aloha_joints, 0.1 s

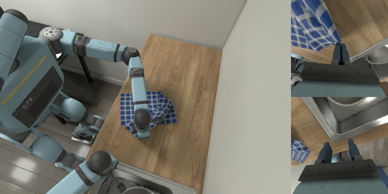R joints 92 42 -90 105 -88 91 -101, 572 -201 150, 0 0 -100, -27 -96 0, 47. L joints 80 15 -82 81 80 -94 96, 643 25 89, -1 0 -100, 52 -85 0, 3. Torso joints 298. Camera 749 -289 944, -16 52 -84, 95 32 2
[1.399, 0.267, -1.424, 1.411, 1.401, -1.646, 1.678, 0.03, 1.606, 0.730, -1.568, 1.837, -1.534, 1.587, -1.763, 0.50, 0.298]

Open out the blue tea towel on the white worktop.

[1.367, 0.193, -1.446, 1.290, 1.356, -1.599, 1.633, 0.06, 1.583, 0.769, -1.581, 1.819, -1.564, 1.571, -1.776, 0.45, 0.298]
